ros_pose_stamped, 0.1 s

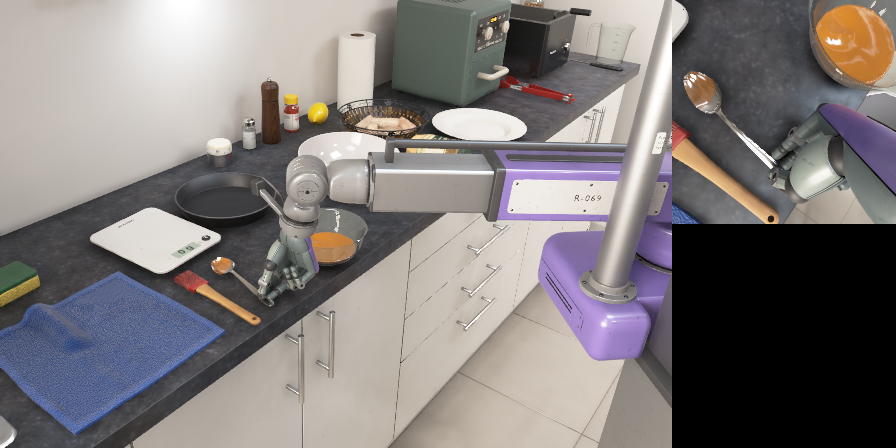R 93 726 928, -36 57 -74, 59 -47 -66, 6, tips 15 36 122, 22 58 122, 5 55 123, -8 28 65, -16 31 56. Camera -855 725 1606, 86 -11 -50, -11 -99 2
pose: {position: {x: 0.0932, y: 0.7256, z: 0.9283}, orientation: {x: -0.855, y: -0.370, z: 0.058, w: 0.358}}
gripper: {position: 0.0060}
thumb: {thumb_x: 0.0147, thumb_y: 0.0356, thumb_z: 0.1221}
index: {index_x: 0.0225, index_y: 0.0580, index_z: 0.1219}
middle: {middle_x: 0.0053, middle_y: 0.0551, middle_z: 0.1229}
ring: {ring_x: -0.0076, ring_y: 0.0279, ring_z: 0.0654}
little: {little_x: -0.0164, little_y: 0.0305, little_z: 0.0562}

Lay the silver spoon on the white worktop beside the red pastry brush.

pose: {position: {x: 0.0932, y: 0.7255, z: 0.9282}, orientation: {x: -0.855, y: -0.370, z: 0.058, w: 0.358}}
gripper: {position: 0.0087}
thumb: {thumb_x: 0.0148, thumb_y: 0.0350, thumb_z: 0.1221}
index: {index_x: 0.0220, index_y: 0.0598, index_z: 0.1224}
middle: {middle_x: 0.0058, middle_y: 0.0591, middle_z: 0.1229}
ring: {ring_x: -0.0076, ring_y: 0.0278, ring_z: 0.0667}
little: {little_x: -0.0162, little_y: 0.0306, little_z: 0.0588}
